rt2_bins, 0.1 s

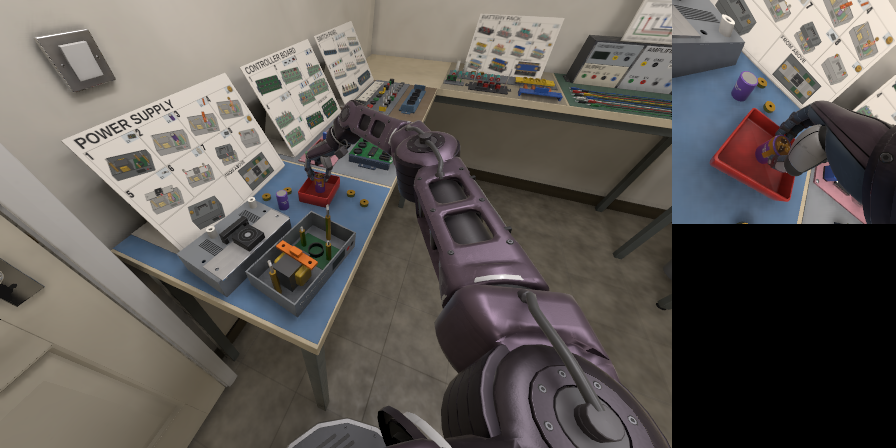R 658 -309 57, -1 0 -100, 79 61 -1, 23, tips 13 21 104, 19 57 105, 5 57 106, -9 36 47, -18 35 43. Base. Head -31 46. Camera 121 -44 483, 60 -36 -72, -51 -86 0

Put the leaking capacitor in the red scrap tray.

0 127 128 125 128 128 128 228 128 128 128 128 128 128 128 128 128 128 128 128 128 128 128 128 128 128 128 128
